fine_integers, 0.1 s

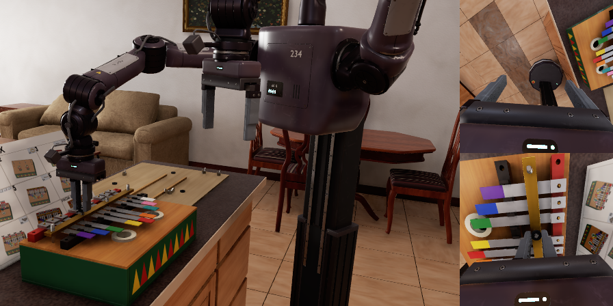R 606 -214 154, 0 0 -100, 54 -84 0, 18. L 477 186 411, 0 0 -100, 0 -100 0, 110. Base. Camera 956 774 548, -62 -75 -24, -78 63 5
60575,-21408,15441,30146,8754,7,1818,47713,18623,41051,-31409,1,27,11000,0,0,0

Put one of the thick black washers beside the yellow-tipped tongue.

60589,-21451,14404,30151,8753,10,0,47712,18618,41061,-31410,-3,43,11000,5,-1,2
